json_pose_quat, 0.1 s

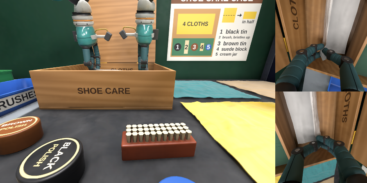R 630 -21 80, 28 1 -96, 96 0 28, 0, tips 0 -4 141, 12 -5 144, -12 5 144. L 629 171 74, 28 0 -96, -96 -2 -28, 0, tips 0 10 143, 12 0 145, -12 -2 142. Base. Head 0 17. Camera 181 0 120, 96 0 -29, 0 -100 0
{"right": {"position": [0.630, -0.021, 0.080], "rotation": [0.097, 0.700, 0.700, 0.103], "gripper": 0.000, "thumb": [0.000, -0.004, 0.141], "index": [0.012, -0.005, 0.144], "middle": [-0.012, 0.005, 0.144]}, "left": {"position": [0.629, 0.171, 0.074], "rotation": [0.101, -0.705, 0.694, -0.102], "gripper": 0.000, "thumb": [0.000, 0.010, 0.143], "index": [0.012, 0.000, 0.145], "middle": [-0.012, -0.002, 0.142]}, "base": [0.000, 0.000, 0.000], "head": [0.000, 0.299]}

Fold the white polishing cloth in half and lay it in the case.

{"right": {"position": [0.636, -0.023, 0.074], "rotation": [0.105, 0.699, 0.699, 0.104], "thumb": [0.000, 0.016, 0.128], "index": [0.012, -0.023, 0.132], "middle": [-0.012, -0.013, 0.134]}, "left": {"position": [0.633, 0.171, 0.069], "rotation": [0.106, -0.704, 0.694, -0.107], "thumb": [0.000, -0.013, 0.129], "index": [0.012, 0.024, 0.131], "middle": [-0.012, 0.010, 0.135]}, "head": [0.002, 0.297]}
